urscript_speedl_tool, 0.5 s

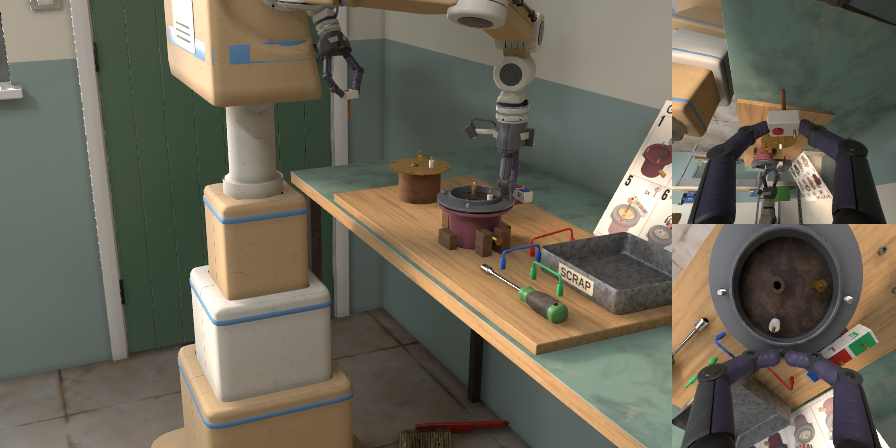R 317 477 1465, 1 100 0, 37 0 93, 4, tips 0 -12 130, 0 9 131. L 25 373 2021, 29 88 -39, 80 0 60, 31, tips 0 24 146, 0 -23 146. Base. Camera 591, 0 34 94, 100 1 0

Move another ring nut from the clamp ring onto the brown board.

speedl(in_tool([0.043, 0.079, -0.049, -0.01, 0.00, -0.35]), a=5) # right
rq_move(255) # right
set_thumb([0.000, 0.000, 0.000]) # right
set_index([0.000, 0.000, 0.000]) # right
speedl(in_tool([-0.001, -0.001, 0.000, 0.00, 0.00, 0.00]), a=5) # left
rq_move(223) # left
set_thumb([0.000, 0.000, 0.000]) # left
set_index([0.000, 0.000, 0.000]) # left
set_base([0.000, 0.000, 0.000])
